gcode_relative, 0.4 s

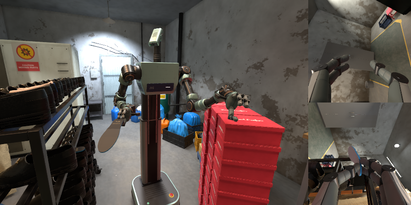R 406 -350 161, 91 -40 7, -5 6 100, 0, tips 0 -6 142, 12 9 144, -12 8 144. L 749 69 253, 78 -60 -20, -29 -6 -96, 49, tips 0 34 146, 12 -33 146, -12 -33 147. Camera 1129 -438 407, -91 35 -21, 36 93 0

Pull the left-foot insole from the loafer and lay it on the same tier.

T1 G91 G1 X-77.3 Y-41.0 Z-21.5 A-2.1 B-1.8 C-14.0 S0.0
T2 G91 G1 X0.0 Y0.0 Z0.0 A0.0 B0.0 C0.0 S49.7
